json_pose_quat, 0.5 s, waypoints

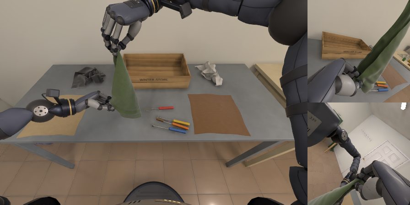R 465 106 446, -19 48 -86, -70 55 46, 0, tips 14 47 121, 21 57 125, 4 54 125, -12 51 122, -27 53 109. L 433 167 221, -10 -84 -53, -99 13 -2, 0, tips 14 -47 122, 21 -56 126, 4 -54 124, -12 -49 122, -27 -51 110. Base. Head 0 50. Camera 127 0 616, 64 0 -77, 0 -100 0
{"right": {"position": [0.465, 0.106, 0.446], "rotation": [0.012, -0.393, 0.880, 0.265], "gripper": 0.000, "thumb": [0.014, 0.047, 0.121], "index": [0.021, 0.057, 0.125], "middle": [0.004, 0.054, 0.125], "ring": [-0.012, 0.051, 0.122], "little": [-0.027, 0.053, 0.109]}, "left": {"position": [0.433, 0.167, 0.221], "rotation": [0.360, 0.573, -0.659, 0.327], "gripper": 0.000, "thumb": [0.014, -0.047, 0.122], "index": [0.021, -0.056, 0.126], "middle": [0.004, -0.054, 0.124], "ring": [-0.012, -0.049, 0.122], "little": [-0.027, -0.051, 0.110]}, "base": [0.000, 0.000, 0.000], "head": [0.001, 0.873]}

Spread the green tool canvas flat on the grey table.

{"right": {"position": [0.478, 0.100, 0.441], "rotation": [0.027, -0.230, 0.940, 0.249], "thumb": [0.018, 0.064, 0.112], "index": [0.020, 0.042, 0.119], "middle": [0.004, 0.048, 0.122]}, "left": {"position": [0.454, 0.202, 0.236], "rotation": [0.316, 0.573, -0.692, 0.305], "thumb": [0.018, -0.063, 0.114], "index": [0.020, -0.041, 0.120], "middle": [0.005, -0.048, 0.122]}}
